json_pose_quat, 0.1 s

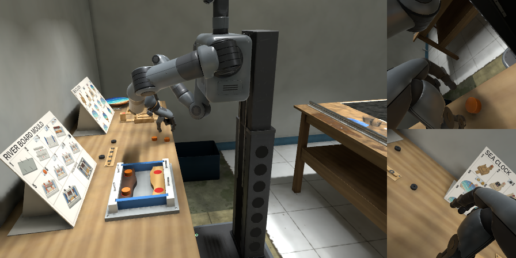R 373 -403 196, 0 0 -100, 100 0 0, 96, tips 17 -13 122, 29 106 123, 6 107 125, -18 107 121. L 277 -238 69, 5 -24 -97, 98 21 0, 30, tips 16 -15 123, 26 -78 125, 6 -44 75, -13 -40 66. Base. Camera 327 1125 590, -13 -92 -36, -99 15 -2
{"right": {"position": [0.373, -0.403, 0.196], "rotation": [0.000, -0.707, -0.707, 0.000], "gripper": 0.096, "thumb": [0.017, -0.013, 0.122], "index": [0.029, 0.106, 0.123], "middle": [0.006, 0.107, 0.125], "ring": [-0.018, 0.107, 0.121]}, "left": {"position": [0.277, -0.238, 0.069], "rotation": [0.094, 0.624, 0.772, -0.079], "gripper": 0.030, "thumb": [0.016, -0.015, 0.123], "index": [0.026, -0.078, 0.125], "middle": [0.006, -0.044, 0.075], "ring": [-0.013, -0.040, 0.066]}, "base": [0.000, 0.000, 0.000]}

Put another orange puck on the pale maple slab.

{"left": {"position": [0.278, -0.239, 0.065], "rotation": [0.096, 0.623, 0.772, -0.079], "gripper": 0.029, "thumb": [0.017, -0.015, 0.123], "index": [0.027, -0.078, 0.125]}}
